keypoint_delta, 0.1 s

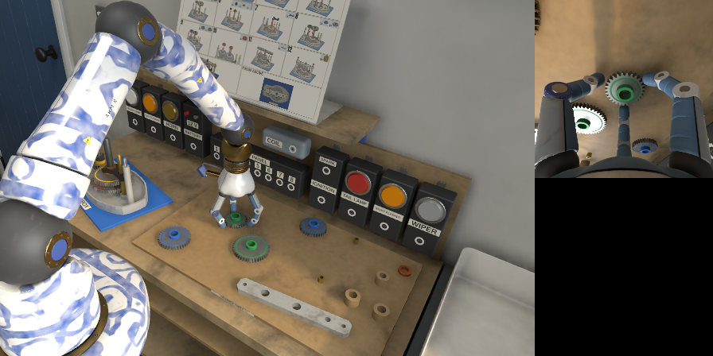R -38 661 821, 0 100 0, 77 0 64, 62, tips 0 -39 146, 34 19 146, -34 20 146. Base. Camera 685, 4 55 84, 100 -7 0

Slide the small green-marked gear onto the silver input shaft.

R500502501498501498505500504t500501499i501500500m500500500 B500500500
